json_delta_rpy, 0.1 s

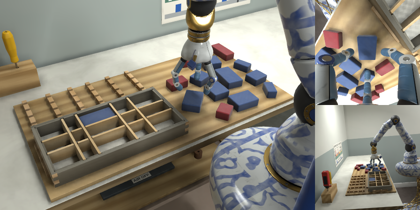R 452 3 880, 0 0 -100, 97 26 0, 74, tips 0 -45 146, 39 22 146, -39 23 147. Base. Camera -208 515 1427, 69 -40 -60, -50 -87 0

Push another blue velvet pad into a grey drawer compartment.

{"arm": {"position": {"x": -0.3, "y": -0.9, "z": -1.0}}}
